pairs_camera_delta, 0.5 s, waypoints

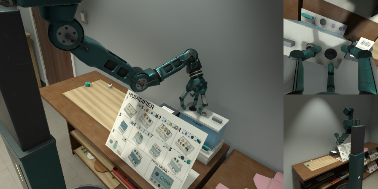R 252 60 992, -2 86 51, -56 -43 71, 64, tips 0 -38 152, 35 20 152, -36 21 152. Base. Camera 752, 5 -85 -52

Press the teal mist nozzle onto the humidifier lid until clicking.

position x=-2 y=-22 z=-8 rotation rx=+0.1 ry=-0.4 rz=-0.3 grip=-5 thumb thumb_x=+0 thumb_y=+0 thumb_z=+0 index index_x=-3 index_y=-2 index_z=+0 middle middle_x=+4 middle_y=-2 middle_z=+0 | base forward=+0 left=+0 turn_left=+0.0
